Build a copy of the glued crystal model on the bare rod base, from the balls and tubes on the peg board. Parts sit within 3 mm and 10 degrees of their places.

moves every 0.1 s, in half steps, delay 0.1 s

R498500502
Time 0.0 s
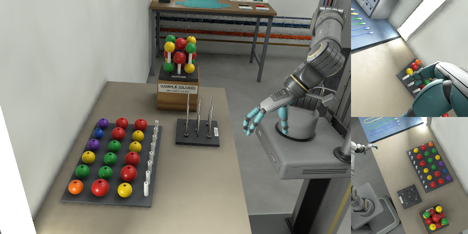C531 R562610418500600500400500492081t513490603i518589604m503590605e618560495

R498494502
R498480502e500482500
R498462502e500464500
R498446502e500448500
R498446502e500442500
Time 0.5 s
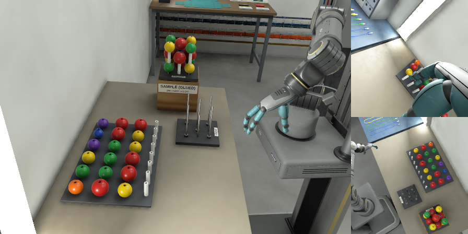C531 R562608418500600500400500492081t513490603i518589604m503590605e618559495

R500456502e500454500
hold
hold
hold
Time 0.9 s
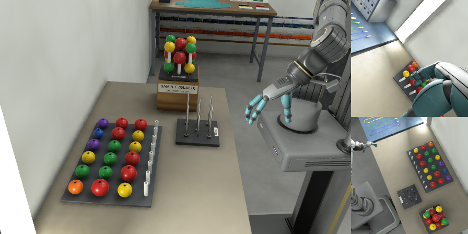C531 R562601418500600500400500492081t513490603i518589604m503590605e618551495

hold
hold
hold
B502505498
B507515495
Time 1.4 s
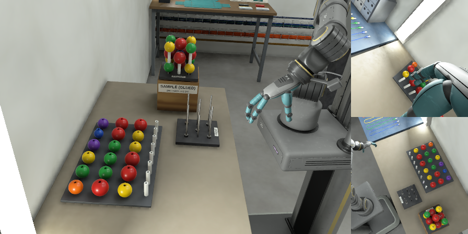C531 R562600418500600500400500492081t513490603i518589604m503590605e618551495

R496500500 B514528490
B519540486
B524550482
B527557480
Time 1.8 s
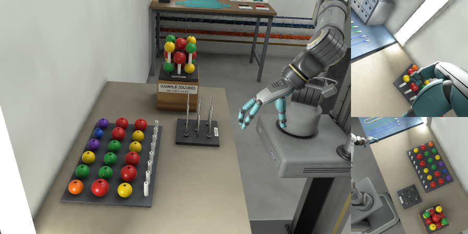C531 R555600408500600500400500495081t513490603i518589604m503590605e614551486

B530561478
B530562478
B530561478
B528557479
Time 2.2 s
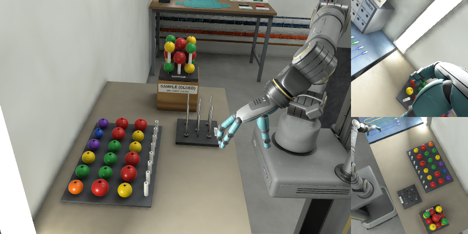C531 R540601388500600500400500501081t513490603i518589604m503590605e604551463

B525551482
B520542485
B514531489
B508518493
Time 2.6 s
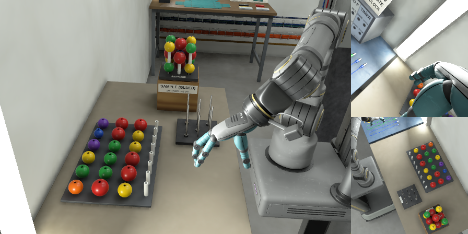C531 R526601373500600500400500506081t513490603i518589604m503590605e593551444

hold
hold
hold
hold
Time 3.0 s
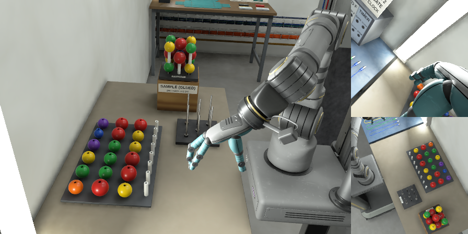C531 R524600371500600500400500506081t513490603i518589604m503590605e591551440

hold
hold
hold
E493502
E471507
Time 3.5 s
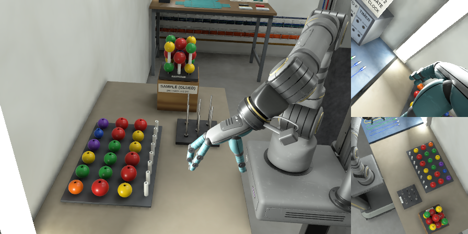C531 R524600371500600500400500506081t513490603i518589604m503590605e591551440

E438514
E406521
E386525
E386525
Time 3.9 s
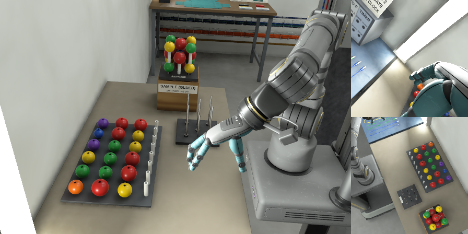C531 R524600371500600500400500506081t513490603i518589604m503590605e591551440

E407521
hold
hold
hold
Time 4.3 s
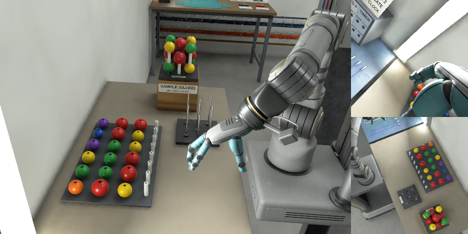C531 R524600371500600500400500506081t513490603i518589604m503590605e591551440

hold
hold
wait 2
R492502509t500504501i500497501m500496500
R482504520t500509501i500491501m500491500
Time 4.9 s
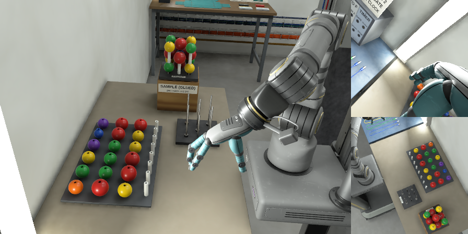C531 R524600371500600500400500506081t513490603i518589604m503589605e591551440

R463512541t500511501i500489501m500488500
R446520560t500506500i500495500m500495500
R428528583t500504500i500497500m500495500
R414536600t500504500i500498500m500498500
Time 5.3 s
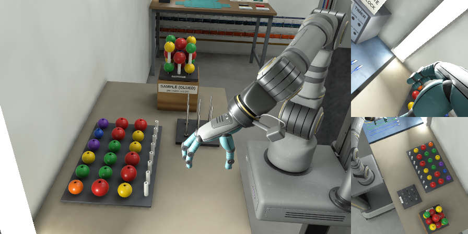C531 R519602376500600500400500506066t513500605i518579606m503579605e591551441

R407540613t500517500i500489500m500493499
R405544620t500501500i500501500m500499500
R406546624i500501500
R408548625
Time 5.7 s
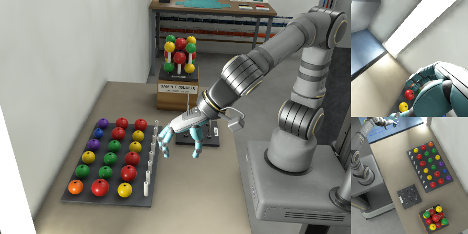C531 R506608392500600500400500506054t513508605i518575606m503575605e591550444

R411550628
R412550629
R415552632
R416552631
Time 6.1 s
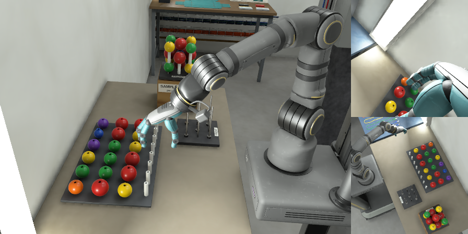C531 R493616410500600500400500506061t513503605i518576606m503576605e589551444

R418554633
R420554633500502500500
R423556636
R426556636500504500500
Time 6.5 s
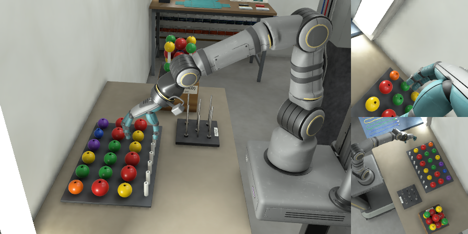C531 R481624429501600500400501506061t513503605i518576606m503576605e582552442

R430558638497504500500
R433558638494504499500
R434560640490504500500
R438560642487504500500
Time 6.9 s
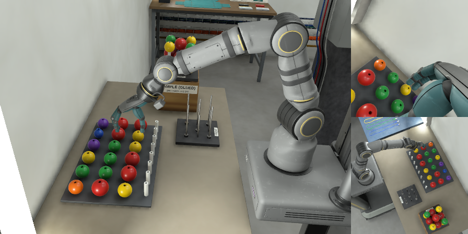C531 R470632449502600498400502508061t513503605i518576606m503576605e570555443

R441562642484504503500
R446564643480504504500
R449566643475506505500
R452568643472506507500
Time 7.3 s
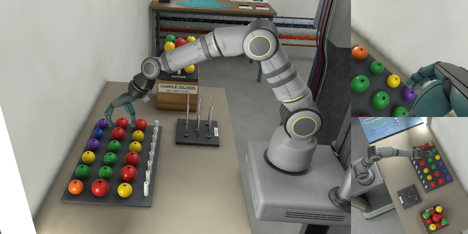C531 R462642470502600490401503510061t513503605i518576606m503576605e557562452

R456570642469506507500
R462574640471504509500
R471572628472504507500
R478568609477502506500
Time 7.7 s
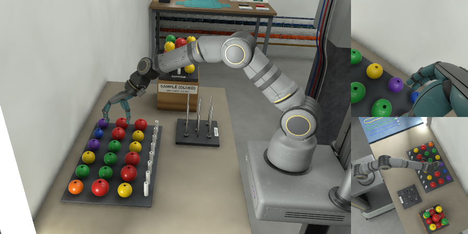C531 R455652490498597476401502513061t513503605i518576606m503576605e548575468

R485556580483502504500
R491544552488502505500
R497528528
hold
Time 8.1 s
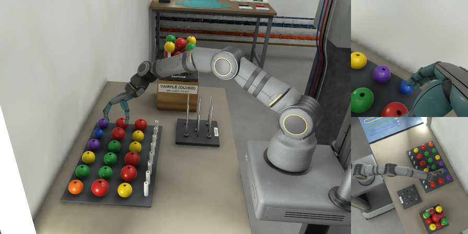C531 R452661502496594467401501513061t513503605i518576606m503576605e544590479

R501506504
hold
hold
R500508500
R499518498
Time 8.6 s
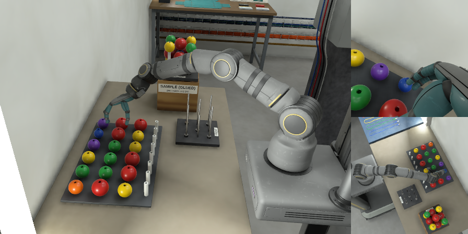C531 R453662503495594466401500514061t513503605i518576606m503576605e544592481

R500536497
R500552497
R502560499
R500558500t500502500i500499500m500497500
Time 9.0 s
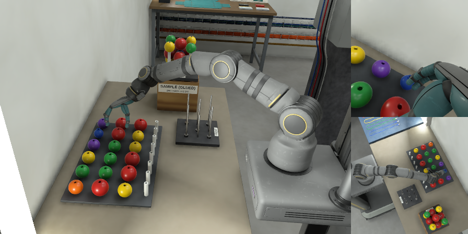C531 R452666503495594466401500514061t513503605i518576606m503576605e544594481

R500546500t500505500i500497500m500495500
R500532500
R500518500t500503500i500497500
Rt500502500i500499500
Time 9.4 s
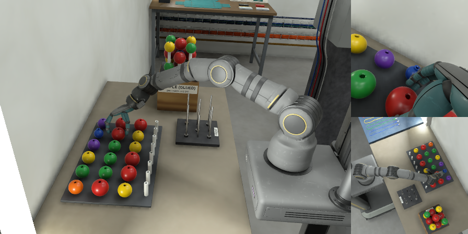C531 R452674503495594466401500514054t513506605i518574606m503572605e543598482

Rt500508500i500496500m500497500
Rt500511500i500494500m500496500
R500500500t501515498i500492499m500495499
Rt501515498i500493499m500496499
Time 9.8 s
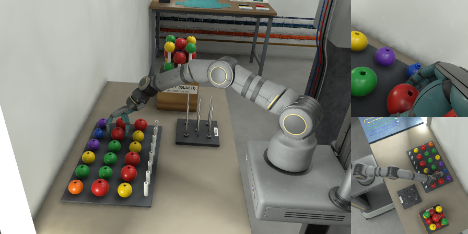C531 R453675503495594466401500514047t513510605i518570606m504570605e543599482

Rm500496499
Rt500517497i500491499m500492499
hold
hold
Rm500493499
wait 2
R500490500
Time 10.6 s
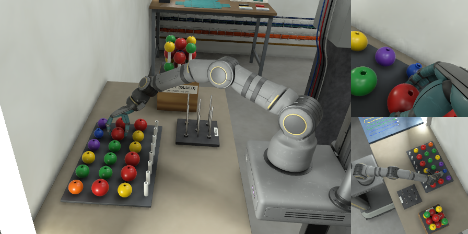C531 R453675503495594466401500514045t514511604i518568605m503568605e543599482

R500480500
R500464500
R500448500
R500426500500498500500
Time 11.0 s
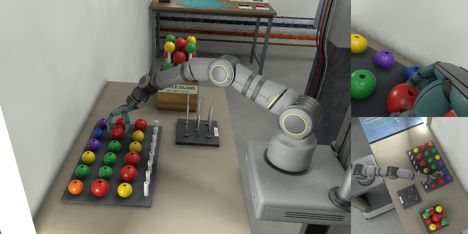C531 R453672503495594466401500514045t513511604i518568605m503568605e543598482

R506410501499496498500
R525398505501488494500
R549396509502478490500e524442491
R580398515504466489500e533438496
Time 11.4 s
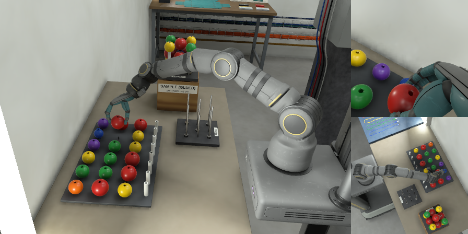C531 R454659503497594466401501511045t513511604i518568605m503568605e545592481

R601402518505456488500
R616408521505450488500
R622416522504448489500
R628424524504446492500
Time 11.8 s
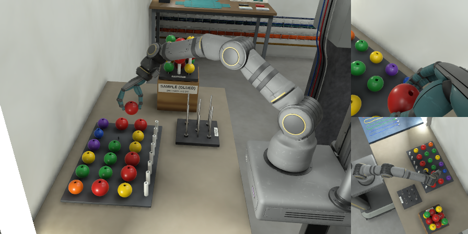C531 R468645506509595470401506491045t513511604i518568605m503568605e550582480

R631430524502446493500
R637438525502444496500
R641444526499444498500
R645454528496444501500
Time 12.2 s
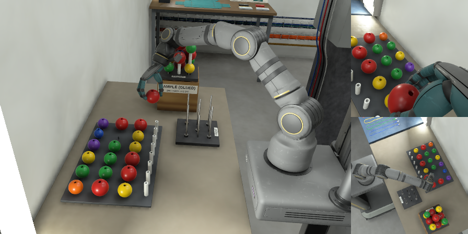C531 R488635510519595476407510464045t513511604i518568605m503568605e558575482

R649464530493446504500
R652478533490450503500
R650490534488454505500
R638506532487462506500
